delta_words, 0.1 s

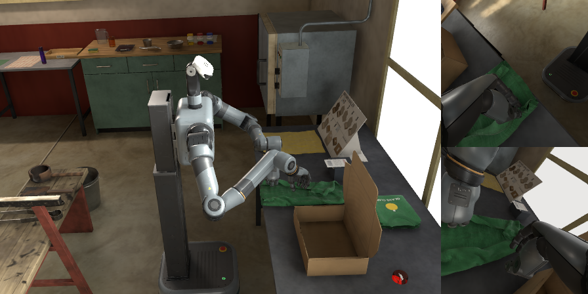R 308 1078 1551, 4 100 4, 74 -6 68, 27, tips 17 25 124, 25 68 125, 6 69 124, -14 68 121. L 202 1167 1727, 5 89 46, 9 -47 88, 0, tips 16 -36 125, 24 -51 125, 6 -50 126, -13 -47 121. Base. Camera 1210, -2 48 87, 100 4 0

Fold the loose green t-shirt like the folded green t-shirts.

R right 0 close 1t500500500i500500500m500500500r500500500 L left 2 down 7 near 10 tipaway 3 ccw 1 tipright 1t506461481i498520490m500513493r500500500 B500500500
